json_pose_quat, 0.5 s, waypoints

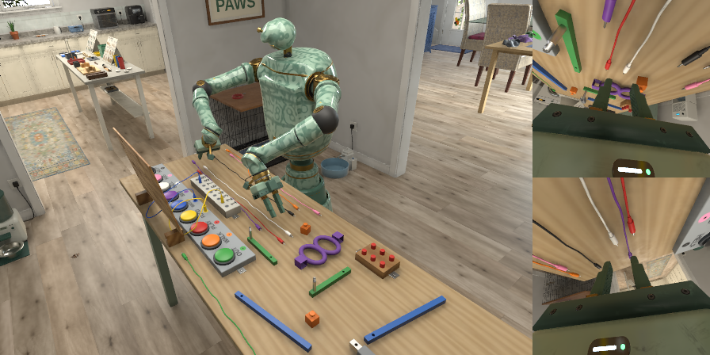R 471 -165 82, 1 -61 -79, 99 -10 9, 33. L 473 431 83, -1 61 -79, -99 -13 -8, 33. Base. Camera 1063 1287 836, -47 -73 -50, -82 57 -6
{"right": {"position": [0.471, -0.165, 0.082], "rotation": [0.246, 0.711, 0.625, -0.207], "gripper": 0.033}, "left": {"position": [0.473, 0.431, 0.083], "rotation": [0.240, -0.719, 0.616, 0.214], "gripper": 0.033}, "base": [0.000, 0.000, 0.000]}

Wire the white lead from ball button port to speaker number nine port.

{"right": {"position": [0.467, -0.179, 0.056], "rotation": [0.272, 0.649, 0.656, -0.272]}, "left": {"position": [0.460, 0.469, 0.058], "rotation": [0.263, -0.656, 0.651, 0.276]}}
